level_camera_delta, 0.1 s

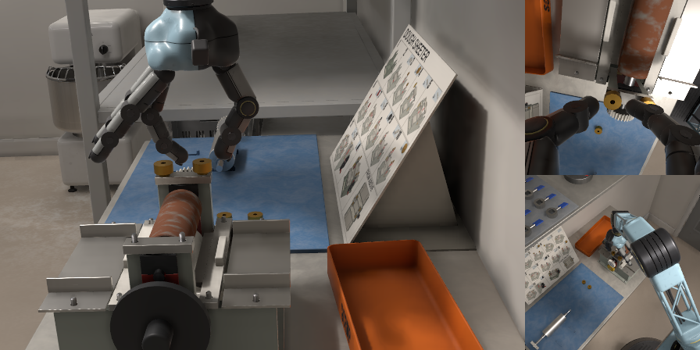R -91 296 915, 1 100 0, -99 1 -14, 32, tips 0 -29 176, 30 125 157, 0 27 178, -30 125 157. Camera 503, -1 35 94, 100 4 0

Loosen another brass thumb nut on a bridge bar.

R500502500501549501501t500500500i500500500m500500500r500499500
